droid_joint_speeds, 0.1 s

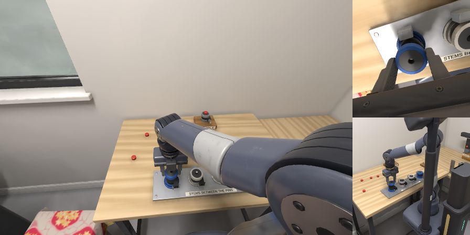R joints -27 6 107 0 67 27, 330 138 84, 0 0 -100, 0 -100 0, 49. Torso joints 365. Base. Camera 26 146 583, 78 -7 -62, -9 -100 0

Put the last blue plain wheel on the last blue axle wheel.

[-0.01, 0.02, 0.03, 0.00, -0.05, 0.01, 0.64, 0.001, 0.000, 0.000, 0.00]
